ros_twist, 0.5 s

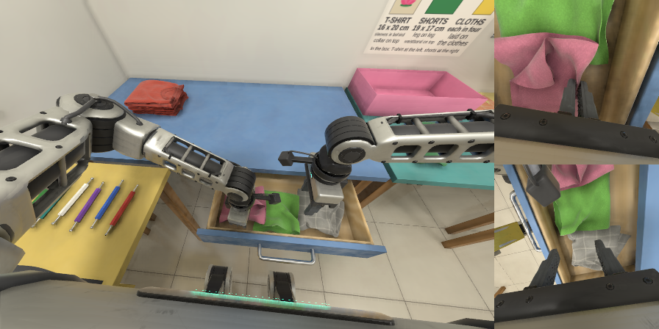R 321 -134 833, 0 2 -100, 100 -1 0, 58. L 309 33 709, 4 -3 -100, -99 16 -4, 6. Base. Head 5 52. Camera 115 6 1227, 61 5 -79, 9 -100 0

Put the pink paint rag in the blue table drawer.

right_twist: {linear: {x: 0.000, y: 0.000, z: 0.000}, angular: {x: 0.00, y: 0.00, z: 0.00}}
right_gripper: {position: 0.058}
left_twist: {linear: {x: -0.009, y: 0.005, z: -0.034}, angular: {x: 0.03, y: 0.02, z: 0.00}}
left_gripper: {position: 0.032}
cmd_vel: {linear: {x: 0.000, y: 0.000}, angular: {z: 0.000}}
head: {pan: 0.00, tilt: 0.00}
